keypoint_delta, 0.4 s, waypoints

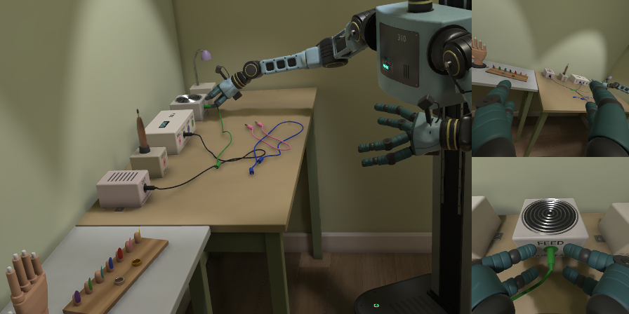R -178 673 2221, -83 53 17, 20 0 98, 32, tips 19 -24 110, 19 24 110, -19 24 110, -19 -24 110. L 233 457 1167, -88 7 47, 42 -32 85, 112, tips 19 66 131, 19 -66 131, -19 -66 131, -19 66 131. Base. Camera 1528, -4 38 93, 99 11 0

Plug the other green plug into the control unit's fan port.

R527473494499499495501499504t500499500i500502500m500502500r500498500 L501500500 B500500500
